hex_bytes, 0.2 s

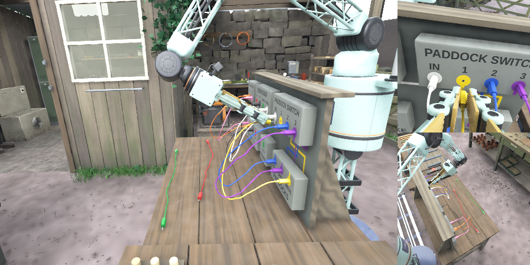R 197 195 735, 87 50 -6, -7 0 -100, 13. Camera 494, -1 32 95, 100 4 0

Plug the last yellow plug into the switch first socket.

83F7F8854800800800FFF
